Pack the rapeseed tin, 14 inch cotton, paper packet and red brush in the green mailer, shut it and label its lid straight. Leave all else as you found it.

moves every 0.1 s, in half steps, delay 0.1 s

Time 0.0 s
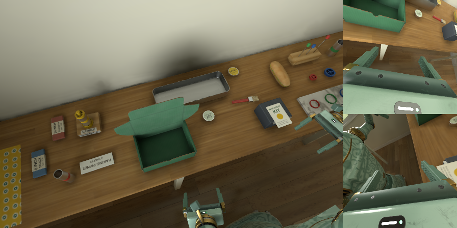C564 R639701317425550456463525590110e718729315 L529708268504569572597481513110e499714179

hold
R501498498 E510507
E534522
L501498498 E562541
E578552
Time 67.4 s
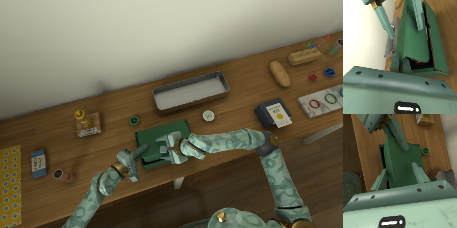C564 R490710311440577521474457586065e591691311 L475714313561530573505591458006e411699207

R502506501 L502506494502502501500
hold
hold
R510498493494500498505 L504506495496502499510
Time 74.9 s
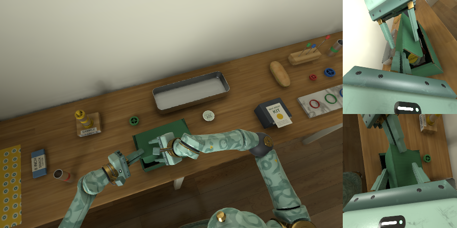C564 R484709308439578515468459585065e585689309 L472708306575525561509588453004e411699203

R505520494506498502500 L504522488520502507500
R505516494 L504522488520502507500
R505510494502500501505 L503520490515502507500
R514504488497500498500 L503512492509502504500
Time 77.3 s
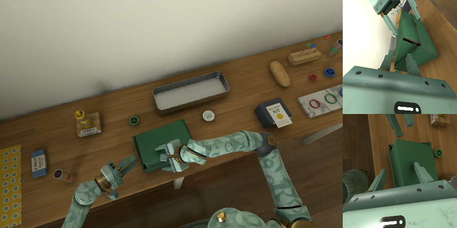C564 R491713302441580509466465587075e590692311 L464714300574520564504594466036e412700193

R501506496 L498496499496500499500
R503522492 L494492498490496497500
R504534491 L491488496481492495500
R503538492 L488484493473490492500
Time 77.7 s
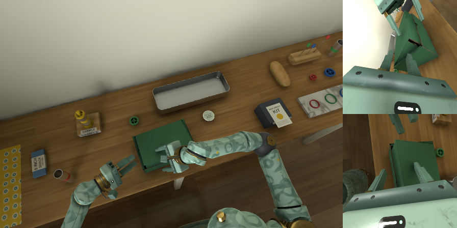C564 R491716301441580509466465587075e590693311 L463713300573522564506592462036e412700193

R502532494 L488480493472490491500
R502526497 L485480493469490491500
R501518498 L485480493469490491500
L486478492469488491500
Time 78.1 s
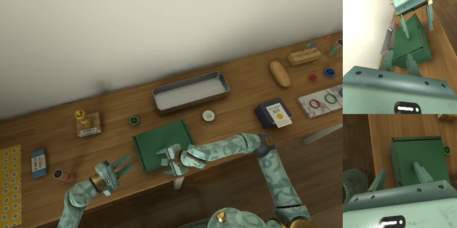C564 R491723300441580509466466588074e591698311 L459708298570533564516579441036e412699192

L489478492469488491500
L486480492469488491500
L486480492468490489500
L486480492470490490500
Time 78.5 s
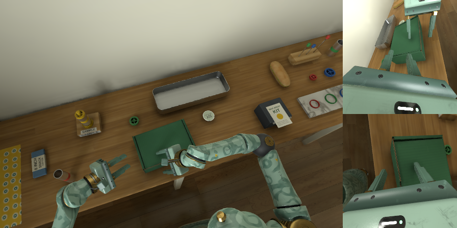C564 R491723300441580509466466588074e591698311 L457705297567542562526565428036e412698193

L488482493472490491500
L490484493476492495500
L494488495484494495500
hold
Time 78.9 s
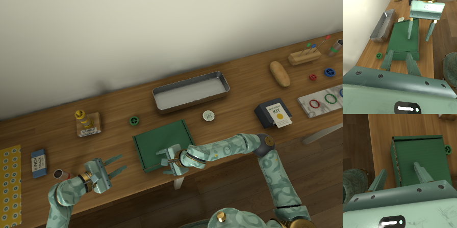C564 R491723300441581509466466588074e591698311 L454701296565550557535547419036e412697196

hold
hold
R501470498
R504440501500500500497
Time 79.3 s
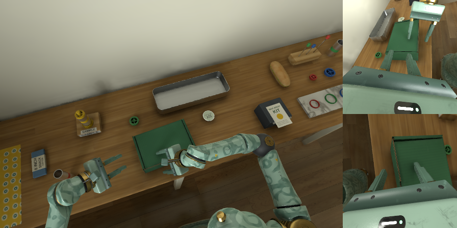C564 R491723300441581509466466588074e591698311 L454701296565550557535547419036e412697196

R528422506504502501500
R556424515507504500495
R590442524512506501500
R617464529514508501497
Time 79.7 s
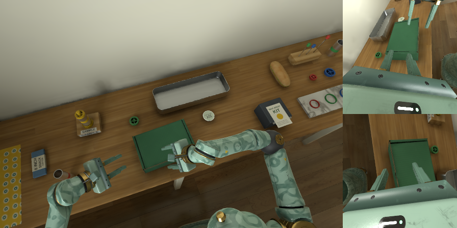C564 R499707302441580513468462587066e595689311 L454701296566550557535547419036e412697196

R630478534514508501500
R633484533516508499500e627506489
R633490533517508498500
R633494533518510496500
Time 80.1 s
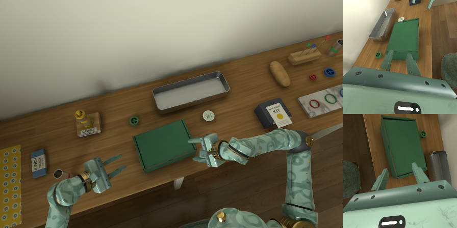C564 R526703309441577525473452584063e620687311 L454701296566550557535547419036e412697196

R635496535518510496500
R636498533516510495500
R637500534518510493500
R637500534518510493500
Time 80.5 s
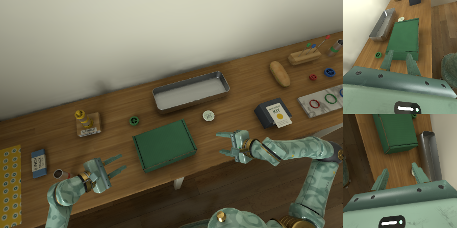C564 R558702317446573541478441577063e654690297 L454701296566550557535547419036e412697196

R636500533516510492500
R635500535517512491500
R637500534517512491500
R639502533516512489500
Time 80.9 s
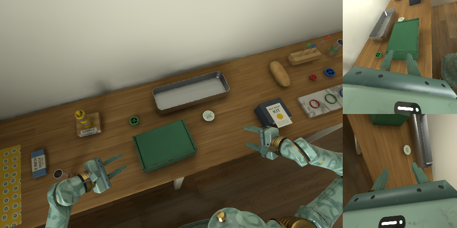C564 R586702324453570554481432571063e674695275 L454701296566550557535547419036e412697196

R637502534515512487500
R636504533515512487500
R636508533515512487500
R634512532515512487500e519508412
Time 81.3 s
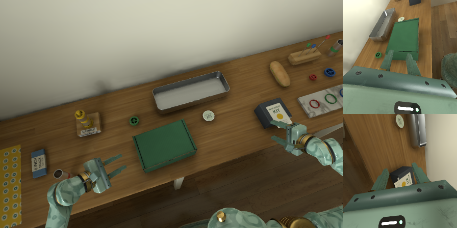C564 R615703331464567565480427565063e683696251 L454701296566550557535547419036e412697196

R622518535513512487500e511508433
R599528538511510488500
R552540537506506492500
R511544531
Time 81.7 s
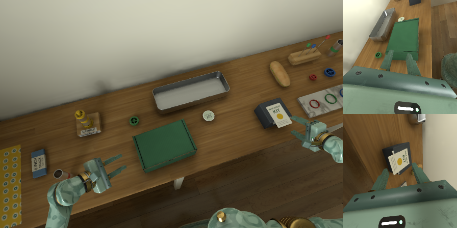C564 R635708338473564572478423560063e685697241 L454701296565550557535547419036e412697196

R494530521
hold
hold
hold
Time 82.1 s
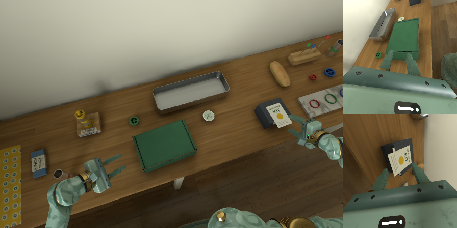C564 R635713341474564572478423560063e685697242 L454701296565550557535547419036e412697196

hold
hold
R496516512500502500500
R492532527500504500500
R490532530
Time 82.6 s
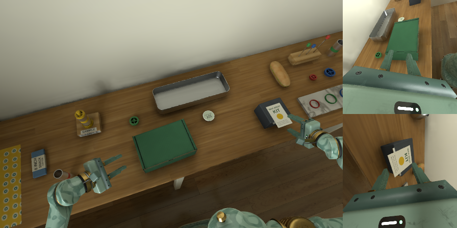C564 R634716344475564572479424561063e684697245 L454701296565550557535547419036e412697196

R491522521
R497510510
hold
hold
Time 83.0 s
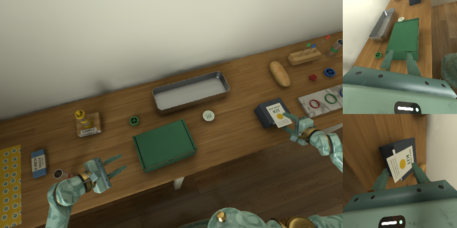C564 R633719347475564572479424561063e684698248 L454701296565550557535547419036e412697196

R500500497500500500460
R500500497500500500460
R500498500500500500460
R498498506503500500476
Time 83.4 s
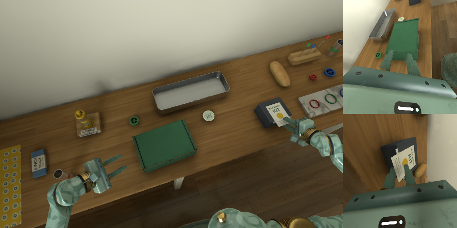C564 R633719346475565572479424561022e684697247 L454700295565550557535547419036e412697196

hold
hold
hold
hold
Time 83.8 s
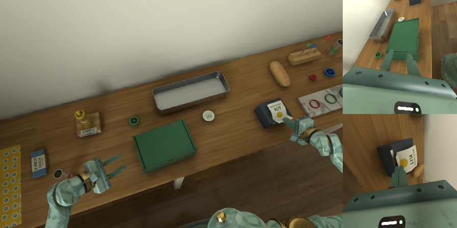C564 R632718348475562574480422559000e684697247 L454701296565550557535547419036e412697196

R502484494 L517506521490496500494
R500458490 L534514544477492497481
R485440493 L555522570465488496500
R461438498 L566528585456486494491e507486629
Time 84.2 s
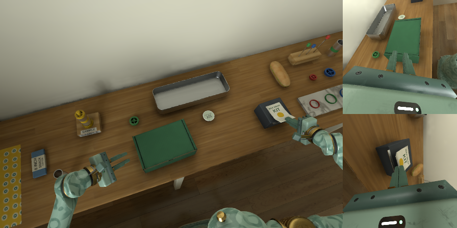C564 R632711346475564573479423560000e684697249 L460704304564557552540534415017e411697209

R430434502 L570532593454484495500
R405432506 L566530588455484496494
R388438505500498500500 L553524568465486496500
R381442505e440478615 L539516548477488497500
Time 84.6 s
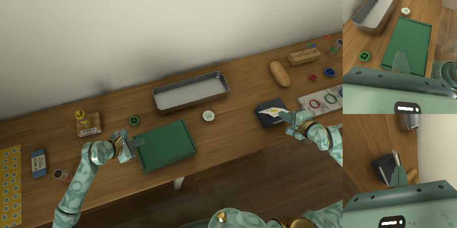C564 R616699347475564573479423561000e680696262 L473710320561568540549507413000e415695231

R377452499e433468605 L520508523488494499500
R372464496500498500500e424462596
R371480495
R369490493
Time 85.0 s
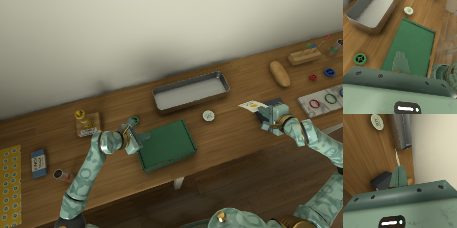C564 R590690347474565572478424561000e666690285 L477711325560571537552500415000e419693240

R369496491
R370498486502498501500
R369498483
R370500479e393460539
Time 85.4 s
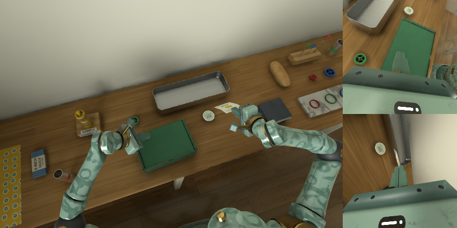C564 R562689346474564572478423561000e645683301 L476711325560571537552500415000e419693240

R370500476500498500500e393450524
R372500473e393446512
R374504467e392446500 Le500498500
R376512461e390462496
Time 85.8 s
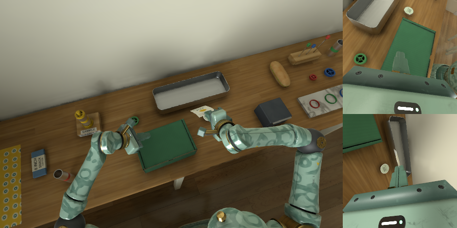C564 R531690340474564572478424560000e615670306 L477711325560571537552500415000e419693240

R380524456500496500500e390470489
R384528451e392478483
R391534445e395482476
R400540444500498503500e402492473
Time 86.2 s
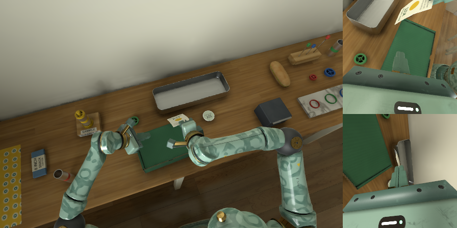C564 R507696330474564572477423560000e592664303 L476711325560571537552500415000e419693240

R420536454e421504478
R443524466e442504481
R472510481e474502491
Re494496495
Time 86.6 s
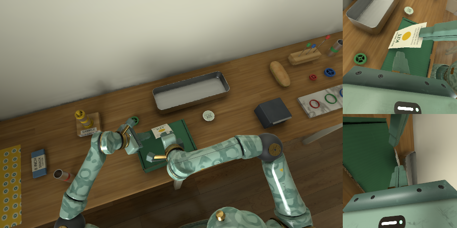C564 R494701323473564572477423560000e580665299 L476711325560571537552500415000e418694240

R501500498
hold
R501500498
R504496488
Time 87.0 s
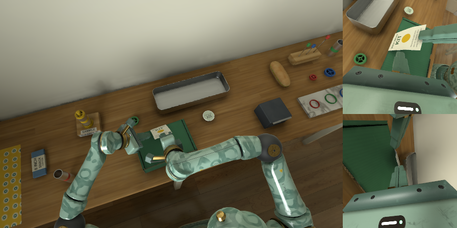C564 R493701323473564572477423560000e579664298 L476711325560571537552500415000e419693240

R507494478500502500500
R508494473
R505496476500502500500
R505496486
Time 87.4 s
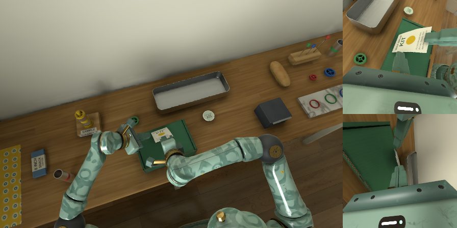C564 R495701318473564572478423560000e579662297 L476711325560571537552500415000e419693240

R502498494
hold
hold
R504512488
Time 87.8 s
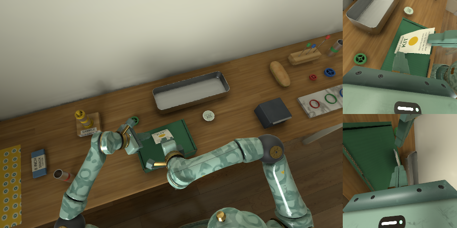C564 R495701318474564572478423560000e578662297 L476711325560571537552500415000e419693240

R509526479
R508534476
R507536478
R506536482e492496494
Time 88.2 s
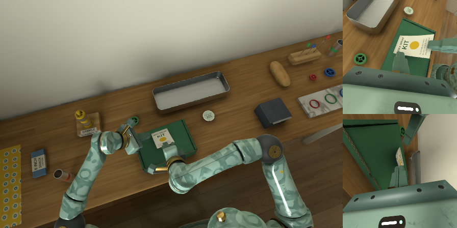C564 R496706314474564572478423560000e578663297 L476711325560571537552500415000e419693240

R507534485
R504532488
R504532491
R502518494498500499500
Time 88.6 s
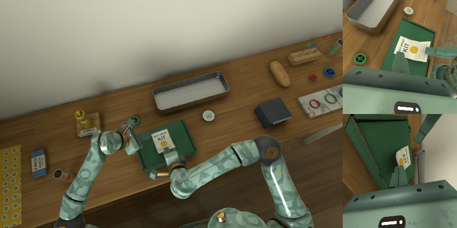C564 R497714312474564572478423560000e577663297 L476711325560571537552500415000e419693240

hold
hold
hold
L520510507
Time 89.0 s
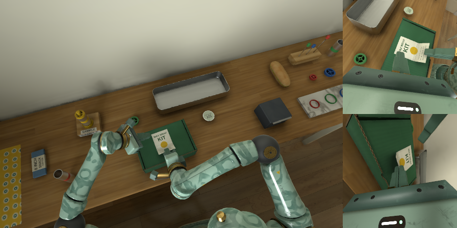C564 R497715311474564572478423560000e576664297 L476711325560571537552500415000e419693240

L539520515
L551528522
L551530522
L541528516
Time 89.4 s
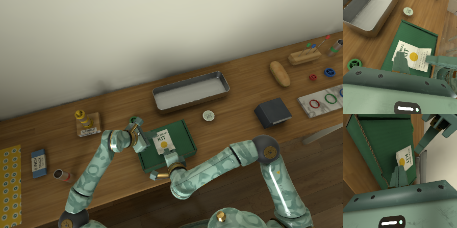C564 R497715311474564572478423560000e576664297 L486717329560571537552500415000e421695246

L524522508
L510520503
L504518501500500500500
L501512498
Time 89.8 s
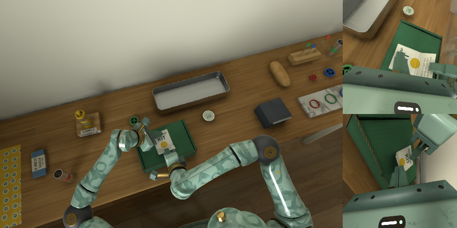C564 R497715311474564572478423560000e576664297 L489721331560571537552500415000e422697248

R500500500500500500513
hold
hold
hold
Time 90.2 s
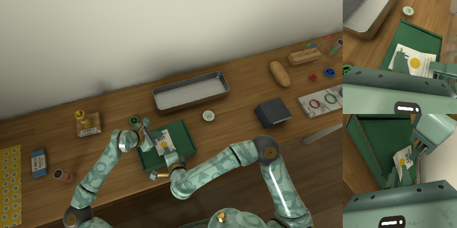C564 R497715311474564572478423560013e576664297 L489721330561570537552501415000e422697247

R501498498
R504488488
R510474477
R519468475
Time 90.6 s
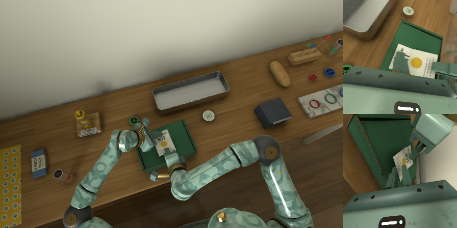C564 R498714310474564572478423561013e577664297 L489721331561570537552501415000e422697247

R527466481
R544470498
R562468512
R571468519
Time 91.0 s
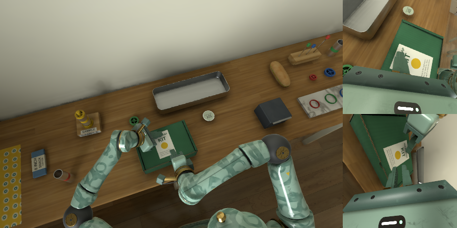C564 R505707307474564572478423560013e582658296 L489721330561570537552501415000e422697247

R573470520
R559476518
R545482514
R524490508
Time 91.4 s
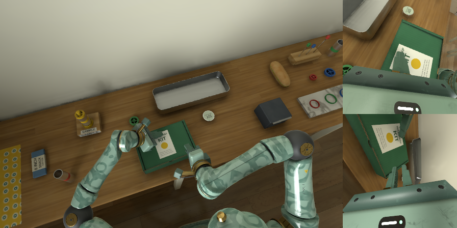C564 R519701311473564572478423560013e598655298 L489721330561570537552501415000e422697247

hold
hold
R500500500
L500506500
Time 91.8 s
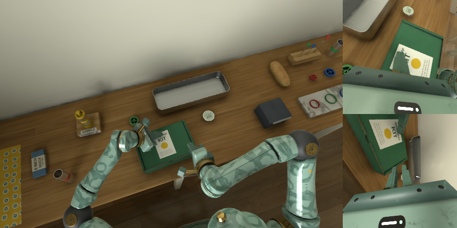C564 R521701311474564572478423560013e601655298 L489721330561570537552501415000e422697247

L502494497
L504480488
L511480468
L518492453
L516506459
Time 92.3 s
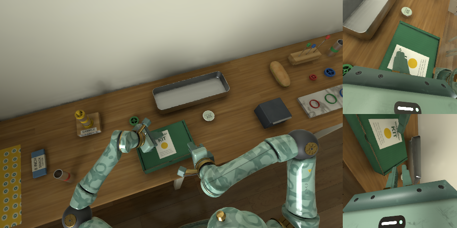C564 R521701311474564572478423560013e601655298 L491719326560571537552500415000e421696245

L509512474
L504518488
L501518496
L500512500
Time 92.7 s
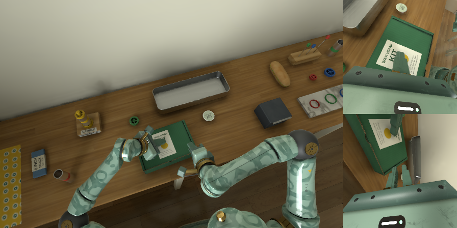C564 R521701311474564572478423560013e601655298 L493721322560571537552500415000e420697243

L500506500
L501494498e500488500
L503480492
L511478473
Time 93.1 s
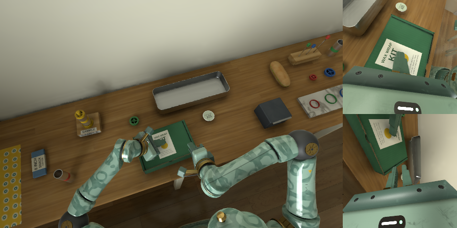C564 R521701311474564572478423560013e601655298 L493721321561570537552500415000e419697242

L518490453
L516504459
L509514474
L504518488
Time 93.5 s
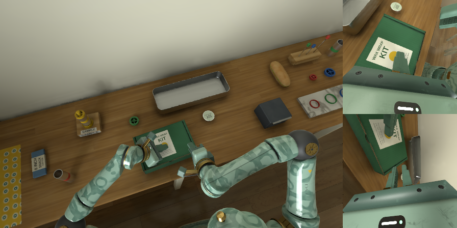C564 R521701311474564572478423560013e601655298 L495719315560570537552500415000e418696239

L501518496
L500512500
hold
hold
